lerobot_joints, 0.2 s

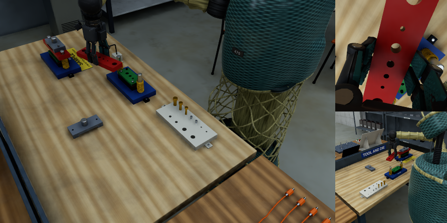R joints 105 65 84 111 -82 -95 121, 674 -363 988, 1 -1 -100, -97 -25 -1, 56. Torso joints 559. Base. Camera 1162 624 1632, -50 -56 -67, -75 66 1
{"j1.pos": 105.3, "j2.pos": 65.2, "j3.pos": 84.2, "j4.pos": 111.0, "j5.pos": -82.0, "j6.pos": -95.2, "j7.pos": 121.5, "grip.pos": 50, "t1.pos": 559.2, "forward.pos": 0.0, "left.pos": 0.0, "turn_left.pos": 0.0}

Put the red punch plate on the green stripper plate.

{"j1.pos": 105.7, "j2.pos": 66.4, "j3.pos": 84.9, "j4.pos": 118.0, "j5.pos": -80.5, "j6.pos": -95.3, "j7.pos": 136.2, "grip.pos": 41, "t1.pos": 561.1, "forward.pos": 0.0, "left.pos": 0.0, "turn_left.pos": 0.0}
